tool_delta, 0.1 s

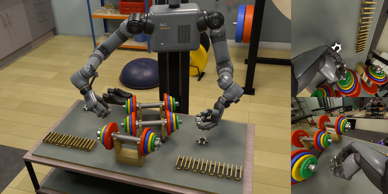R -255 863 1274, 65 76 7, -2 11 -99, 36, tips 16 19 123, 26 69 125, 6 74 124, -14 43 56. L 210 861 1141, -96 1 -27, -6 -98 19, 36, tips 17 -20 123, 26 -75 124, 6 -70 125, -14 -42 57. Base. Camera 1727, -3 53 85, 100 6 0

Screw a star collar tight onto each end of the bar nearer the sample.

R499499499500500500485t504536488i499484495m500479492r500500500 L499501502500499500485t504463487i499519495m500520492r500501500
